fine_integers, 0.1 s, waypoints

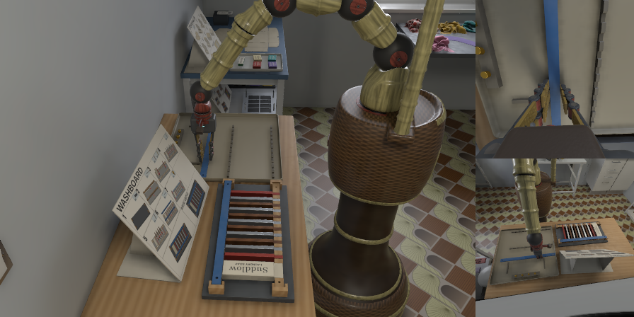R 661 174 29, 0 0 -100, -97 -24 0, 23. Base. Camera 154 1376 950, 24 -77 -59, -96 -29 -1
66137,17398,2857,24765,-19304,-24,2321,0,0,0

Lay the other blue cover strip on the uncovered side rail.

66137,17398,6857,24774,-19314,-28,1128,60,33,1
